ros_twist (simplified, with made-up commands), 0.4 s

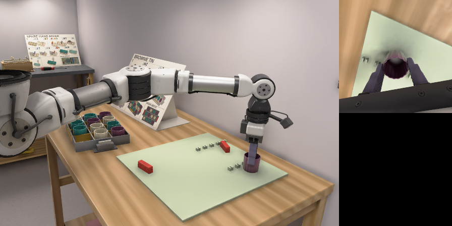R 889 -116 54, 1 0 -100, -81 -59 -1, 48. Base. Camera 218 -647 467, 53 79 -32, 84 -55 3

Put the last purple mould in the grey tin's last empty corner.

twist: {linear: {x: 0.000, y: 0.000, z: 0.054}, angular: {x: 0.00, y: 0.00, z: 0.00}}
gripper: {position: 0.042}
cmd_vel: {linear: {x: 0.000, y: 0.000}, angular: {z: 0.000}}
